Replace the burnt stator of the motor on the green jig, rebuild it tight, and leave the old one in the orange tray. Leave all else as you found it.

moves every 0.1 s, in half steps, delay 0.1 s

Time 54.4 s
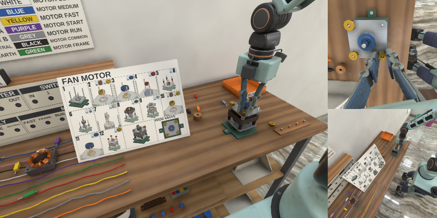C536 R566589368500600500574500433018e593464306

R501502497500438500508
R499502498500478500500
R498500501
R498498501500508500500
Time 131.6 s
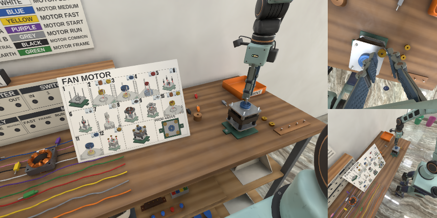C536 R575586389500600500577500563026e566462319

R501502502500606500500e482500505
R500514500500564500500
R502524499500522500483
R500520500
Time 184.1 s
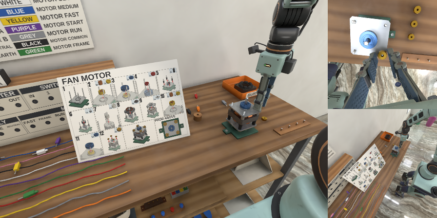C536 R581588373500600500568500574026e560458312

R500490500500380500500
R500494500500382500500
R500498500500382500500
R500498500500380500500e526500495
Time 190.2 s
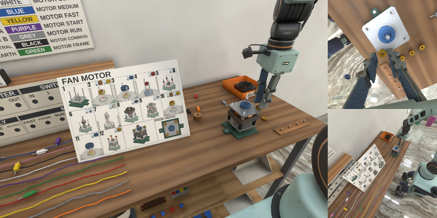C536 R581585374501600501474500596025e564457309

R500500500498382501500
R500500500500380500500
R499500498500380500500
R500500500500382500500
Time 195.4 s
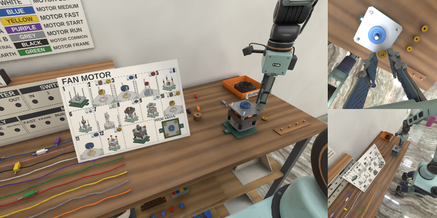C536 R581586374500600500530500595026e558458312

R500498500500380500500
R500500500500382500500
R500500500500382500500
R500500500500382500500
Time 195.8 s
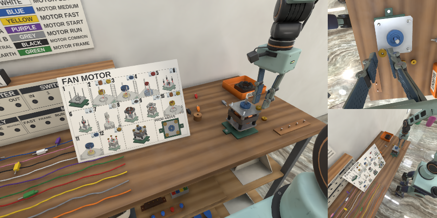C536 R581585374500600500443500582026e563457310

R500500500498380501500
R500500500500382500500
R500500500500380500500
R500500500499384498500
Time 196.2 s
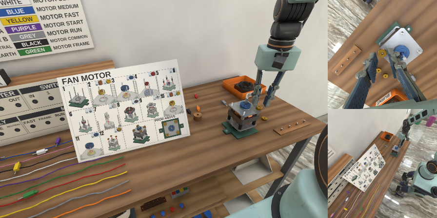C536 R581585374500600500400500506026e567457309

R500500500500384500500
R500502500500382500500
R502508499500382500500
R500514500500382500500
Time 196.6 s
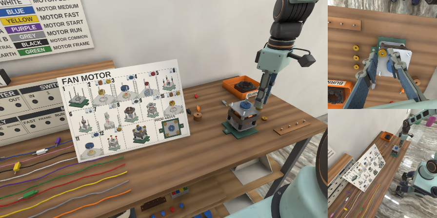C536 R581585374500600500433500426026e571458308

R500518500500382500500e534510504
R500518500500390500500
R500510500500432500500
R500504500500474500483
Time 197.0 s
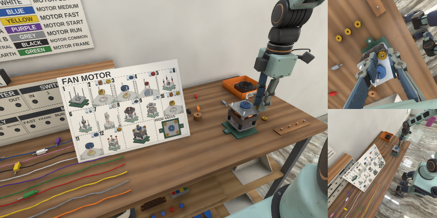C536 R581589374500600500514500401026e578460309

hold
R500500500
hold
hold
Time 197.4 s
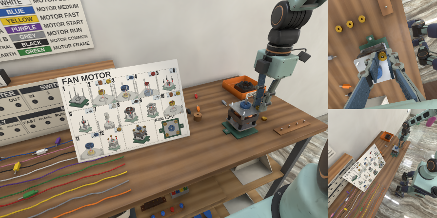C536 R581590374500600500525500403019e579460309

hold
hold
hold
R500500500500550500500
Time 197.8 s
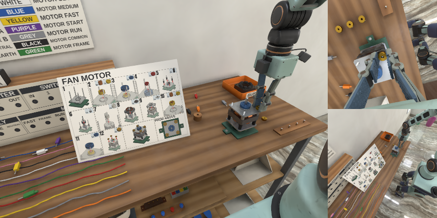C536 R581590374500600500525500403018e579460309

R500500500500600500500
R500500500500620500500
R500500500500620500500
R500500500500620500500
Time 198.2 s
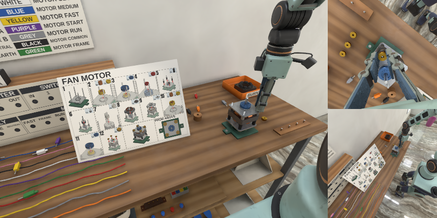C536 R581590374500600500457500410018e575459310

R500500500500620500500
R500500500500616500500
R500500500500618500500
R501500502500618500500
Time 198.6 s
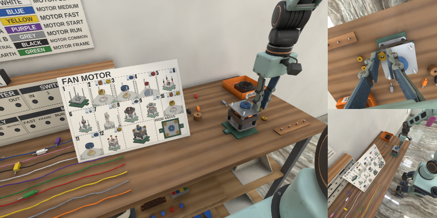C536 R581590373500600500402500478018e569459311

R501500502500618500500
R501500502500620500500
R501500502500622500500
R501500502500618500500
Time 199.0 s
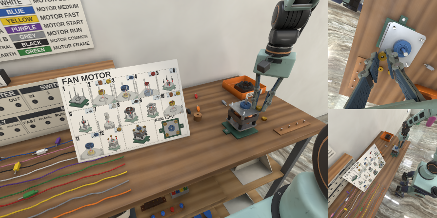C536 R581590373500600500422500563018e564459312

R501500502500620500500
R503500501500618500500e485500503
R503500501500616500500
R503500501500620500500
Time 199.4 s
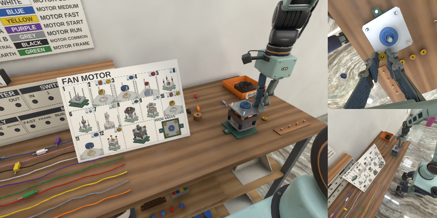C536 R581590374500600500501500600018e560459314

R502500499499618498500
R502500499499622498500
R502500499500610500500
R502498499500568500500
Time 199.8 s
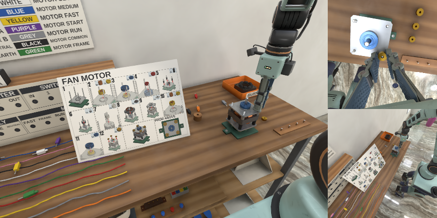C536 R581590374500600500579500562018e554459315

R502498499499526498514
R502498499499506498507
hold
hold
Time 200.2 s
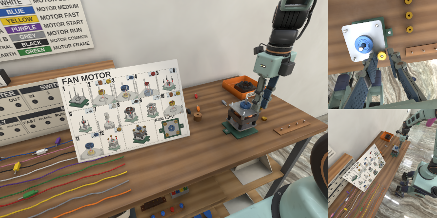C536 R581589374500600500590500544025e552460315

R498500501500490500500
R500494500500448500500
R500488500500404500500
R500484500500386500500
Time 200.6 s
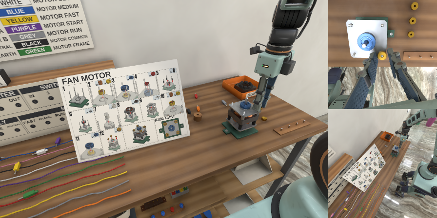C536 R581588374501600500576499565025e553459315

R500484500500380500500
R500488500500380500500
R500494500498382501500
R500496500498382501500
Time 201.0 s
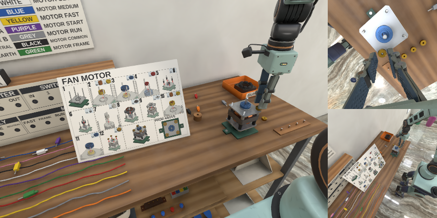C536 R581586374500600500485500599025e559458311

R500498500500380500500
R500500500500382500500
R500502500500380500500
R500500500500380500500
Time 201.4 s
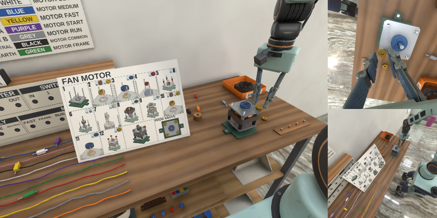C536 R581585374500600500419500559025e562457310

R500500500500380500500
R500500500500384500500
R500500500500384500500e526500495
R500500500500380500500
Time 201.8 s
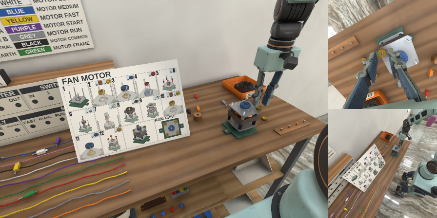C536 R581585374500600500403500474025e566457309

R502502499499380498500
R500508500499380498500
R499514498500380500500
R500518500500384500500
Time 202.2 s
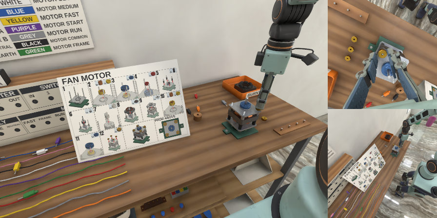C536 R581587374500600500471500404025e572458309

R500518500500388500500
R500512500500430500500
R500504500500476500484
hold
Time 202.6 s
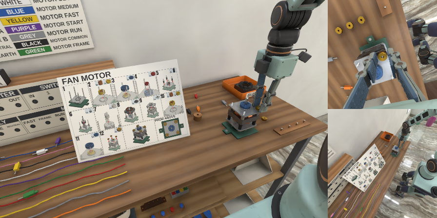C536 R581590374500600500524500403025e576459310

hold
hold
R500500500500500500500
hold
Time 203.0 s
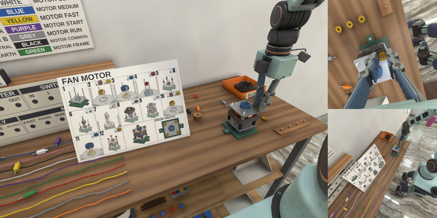C536 R581590374500600500525500403019e576459310

R500500500500508500500
R500500500500550500500
R500500500500594500500
R500500500500616500500
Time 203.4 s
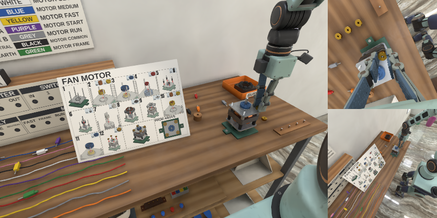C536 R581590374500600500488500401019e574459310

R500500500500618500500
R500500500500618500500
R500500500500618500500
R500500500500620500500
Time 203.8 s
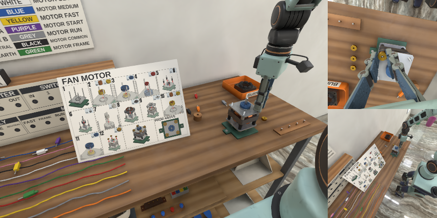C536 R581590374500600500415500448019e568459312

R500500500500618500500
R500500500500618500500
R500500500500618500500
R500500500500618500500
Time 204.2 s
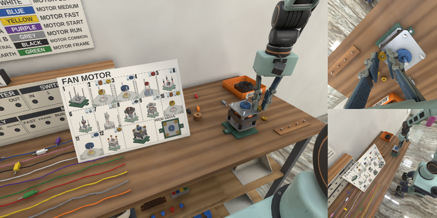C536 R581590374500600500406500533019e563459313

R500500500500620500500e484500501
R500500500502618499500
R500500500502618499500
R500500500500620500500
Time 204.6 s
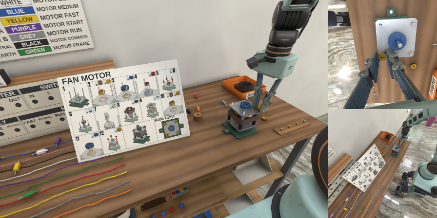C536 R581590374500600500457500590019e560459313

R502500499500620500500
R502500499500616500500
R502500499500618500500
R502500499500618500500
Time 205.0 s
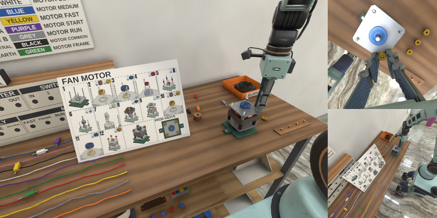C536 R581590374500600500544500590019e555459315

R500500500500610500500
R500500500500570500500
R500500500500526500514
R500500500500504500507
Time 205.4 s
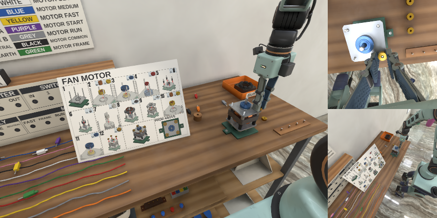C536 R581590374500600500589500545019e550460316

hold
hold
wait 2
R502492499500450500500
R502484499499400498500
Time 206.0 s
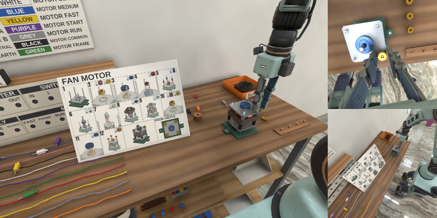C536 R581590374500600500590500544026e550460316

R500482500500384500500
R498484501500382500500
R500488500500380500500
R500492500500380500500
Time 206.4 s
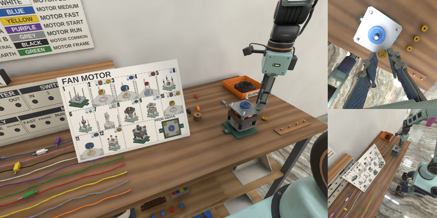C536 R581586374500600500530500595026e555458312

R500496500500380500500
R500500500500380500500
R500502500498384501500
R500500500499382498500
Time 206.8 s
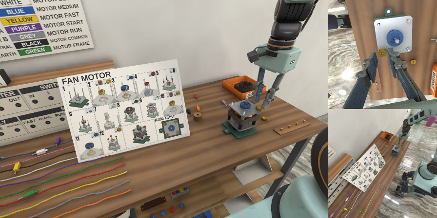C536 R581585374500600501443500583026e559457310

R500500500500382500500
R500500500500380500500
R501500502500380500500
R500500500500384500500
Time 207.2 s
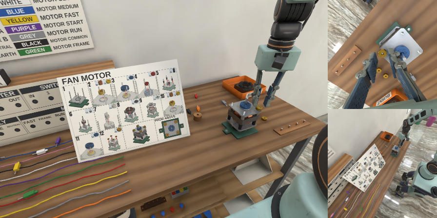C536 R581585374500600500400500496026e564457309

R500500500500380500500
R500502500500380500500
R500508500499382498500
R500516500499384498500e529506504
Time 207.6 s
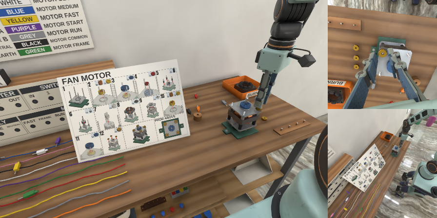C536 R581585374500600500433500426026e567457309

R500520500500382500500
R502518499500388500500
R499510498500432500500
R498504501500474500483
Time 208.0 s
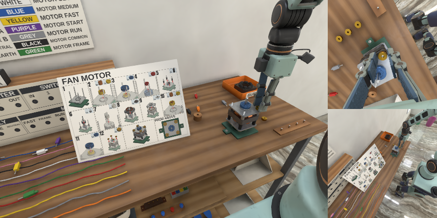C536 R581589374500600500514500401026e574459310

R500500500
hold
hold
hold
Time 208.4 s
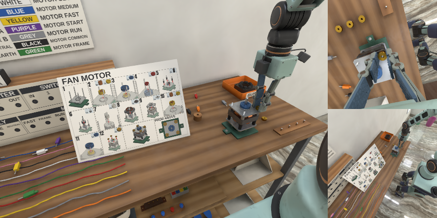C536 R581590374500600500525500403019e574459310

hold
R500500500500510500500
R500500500500550500500
R500500500500594500500
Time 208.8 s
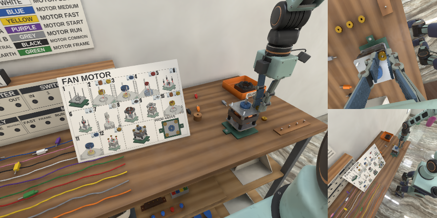C536 R581590374500600500518500402018e573459310

R500500500500616500500
R500500500500620500500
R500500500500620500500
R500500500500620500500
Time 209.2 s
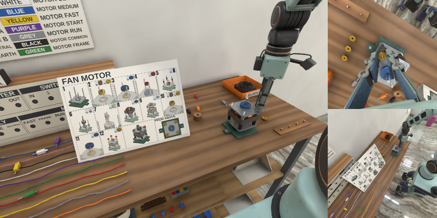C536 R581590374500600500447500415018e570459311

R500500500500620500500
R500500500500618500500
R500500500500618500500
R500500500500620500500
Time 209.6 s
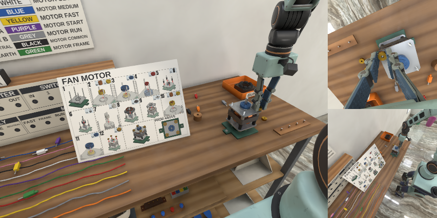C536 R581590374500600500401500489018e565459312

R500500500500620500500
R500500500500620500500
R500498500500620500500
R502498499500622500500
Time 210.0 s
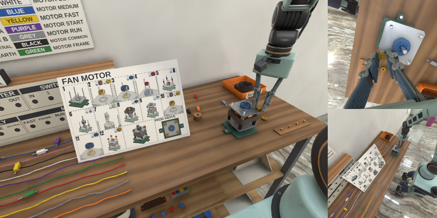C536 R581590374500600500438500579018e558459314

R502498499502618499500
R500498500502618499500
R500498500500606500500
R500498500500588500500
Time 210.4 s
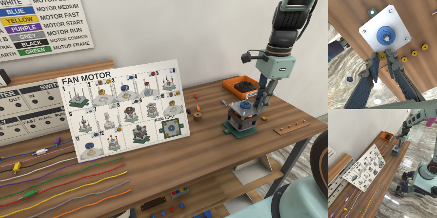C536 R581590374500600500511500599017e554459315

R500498500500554500500
hold
hold
hold
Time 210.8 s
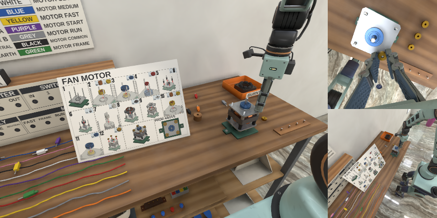C536 R581590374500600500550500587017e551460316

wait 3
R502496499
hold
hold
R500496500500540500500
R500496500500572500500
R500496500500556500500
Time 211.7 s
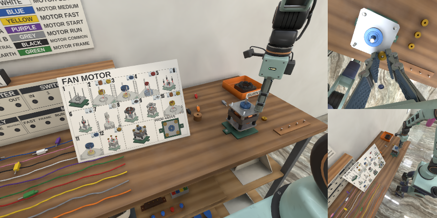C536 R581590374500600500559500581017e551460316

R503496501500522500500
hold
hold
R500496500500502500515
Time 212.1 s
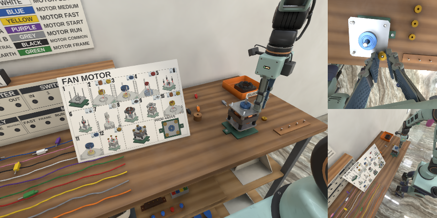C536 R581590374500600500577500564018e549461317

R500496500500502500510
hold
hold
R500502500
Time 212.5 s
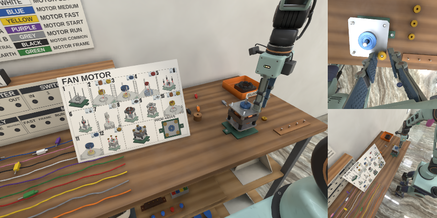C536 R581589374500600500577500564028e549460316

hold
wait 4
R500502500
hold
hold
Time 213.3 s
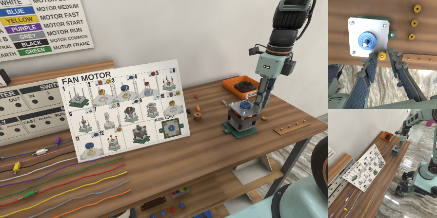C536 R581589374500600500577500564028e549461317

hold
R499480498
R501462502500494500500
R509458513502460499500
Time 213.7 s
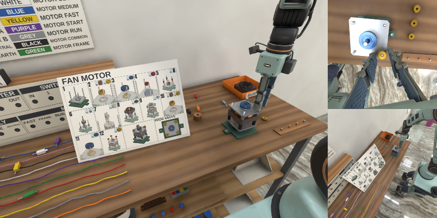C536 R581587374500600500577500564028e549460315

R519468528499422498506
R528486546499402498500
R537506559500394500500
R538526561498394501500
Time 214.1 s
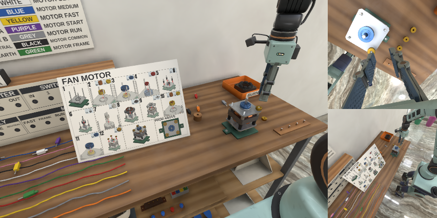C536 R587582383501600500517500598034e555461318

R536540558500394500500
R531550549500392500500
R528558542502392499500
R523568535503392501500
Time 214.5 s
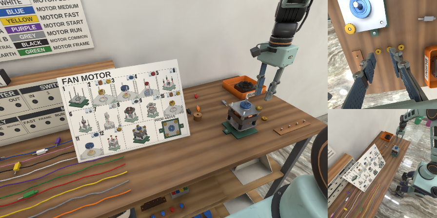C536 R593591393500600499450501587034e561468328

R516570528501392502500
R511566517502392499500
R506556508502394499500
R501540502501396502500
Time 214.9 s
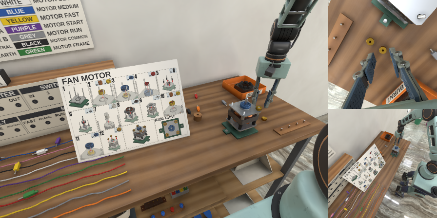C536 R596605398501600499403501523034e572476336

R501528502501398502500
R501514502502436499500
hold
R497500499500498500500
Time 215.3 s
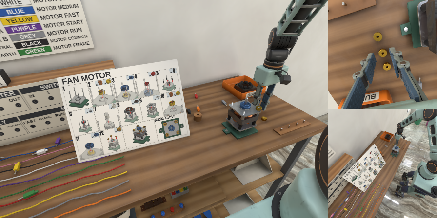C536 R597611398501600500406501465034e579480337

hold
R500502500500500500495
R500512500
R502524499
